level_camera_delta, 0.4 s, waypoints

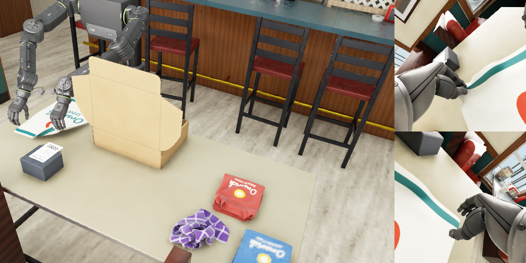R -746 980 1371, 0 100 1, -35 1 -94, 43, tips 12 12 105, 18 67 106, 3 66 105, -11 67 102, -23 69 92. L -560 961 1315, -1 100 -4, 24 4 97, 0, tips 13 -33 105, 18 -41 105, 3 -40 106, -11 -38 103, -24 -40 92. Base. Camera 1031, 5 58 82, 100 -9 0

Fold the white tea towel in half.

R500522493499500500499t500500500i501500500m500500500r500500500l501501500 L498517493500499499501t507457470i497525485m503514491r500500500l500499500 B500500500
